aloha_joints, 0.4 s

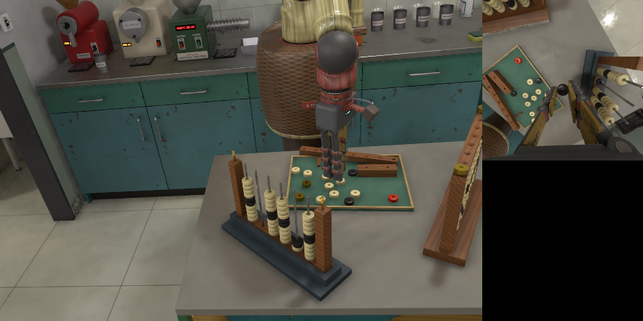R joints -2 39 21 72 0 48 129, 723 25 204, -1 0 -100, 80 -60 -1, 24. Torso joints 417. Base. Camera 1549 -79 781, -83 -12 -54, -6 99 -12
[-0.033, 0.686, 0.367, 1.262, 0.007, 0.830, 2.248, 0.19, 0.417, 0.000, 0.000, 0.000]

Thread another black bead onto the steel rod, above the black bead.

[0.063, 0.790, 0.258, 1.077, 0.007, 1.016, 2.250, 0.14, 0.417, 0.000, 0.000, 0.000]
